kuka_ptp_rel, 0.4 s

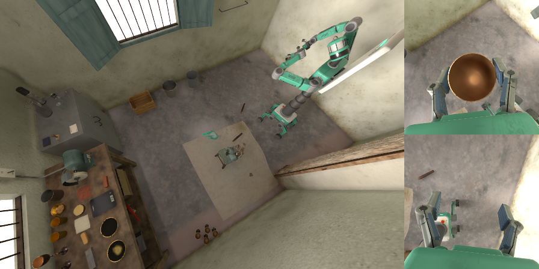R joints 158 -7 -1 123 1 -17 13, 474 -289 1068, 31 -11 -95, -19 -98 5, 96. L joints 87 24 107 123 55 82 -118, 478 -2 1131, 59 -41 -69, -57 -82 1, 71. Torso joints 356. Base. Camera -21 1841 2349, 28 -24 -93, -64 -77 1

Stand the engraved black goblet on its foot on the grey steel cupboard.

L: GRIP(61.6)
SET_base({forward 87.4, left -57.6, turn_left 2.63})
